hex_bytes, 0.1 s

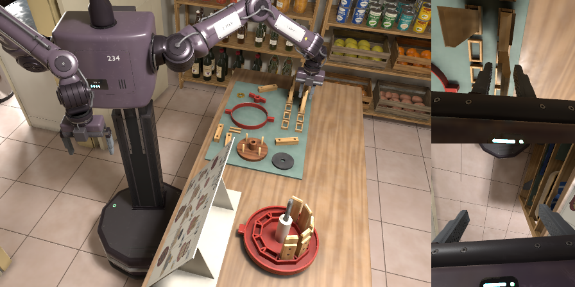R -363 759 748, 0 100 0, 100 0 3, 110. L 407 901 1241, 0 100 0, 96 0 -27, 33. Base. Camera 1856, 1 70 72, 100 -2 0

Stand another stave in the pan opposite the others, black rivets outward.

800800800800800800000800800800800800800B34800800800
